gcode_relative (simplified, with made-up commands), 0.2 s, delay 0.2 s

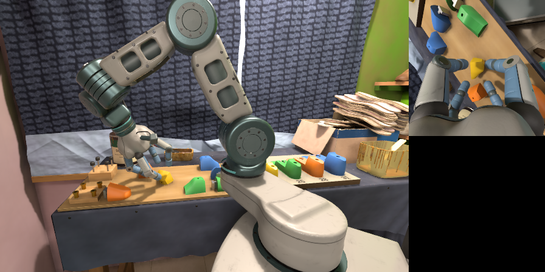R 476 -53 73, -13 -50 -85, 72 54 -43, 56, tips 0 -38 158, 38 0 157, 0 38 157, -37 0 157. Base. Camera 55 339 324, 51 -82 -25, -85 -53 1

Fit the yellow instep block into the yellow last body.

G91 G1 X-0.1 Y-6.6 Z-9.0 A-0.7 B0.2 C0.5 S56.5
